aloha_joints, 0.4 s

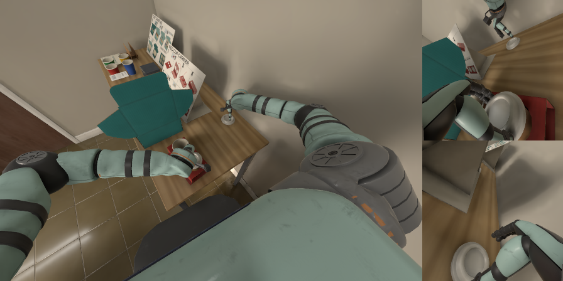R joints 38 57 -49 76 51 -57 74, 552 -416 863, 0 -1 -100, 93 -36 1, 81, tips 13 -8 104, 17 85 106, 3 86 105. L joints 76 15 -95 104 53 -87 122, 352 -100 906, 1 -1 -100, -91 41 -2, 62, tips 12 -2 104, 18 -77 105, 3 -78 104. Torso joints 338. Base. Head -28 54. Camera 76 -35 1457, 49 -28 -83, -47 -88 2
[1.322, 0.259, -1.665, 1.817, 0.930, -1.525, 2.134, 0.77, 0.012, -0.002, 0.104, 0.018, -0.077, 0.105, 0.003, -0.078, 0.104, 0.656, 1.001, -0.861, 1.320, 0.891, -0.991, 1.285, 1.00, 0.013, -0.008, 0.104, 0.017, 0.085, 0.106, 0.003, 0.086, 0.105, 0.338, 0.000, 0.000, 0.000, -0.488, 0.941]

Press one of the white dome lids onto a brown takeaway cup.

[1.309, 0.254, -1.676, 1.798, 0.915, -1.505, 2.124, 0.74, 0.013, -0.004, 0.104, 0.017, -0.077, 0.106, 0.003, -0.076, 0.105, 0.660, 0.998, -0.862, 1.312, 0.895, -0.989, 1.279, 1.00, 0.013, -0.008, 0.105, 0.017, 0.087, 0.105, 0.003, 0.086, 0.105, 0.338, 0.000, 0.000, 0.000, -0.486, 0.941]
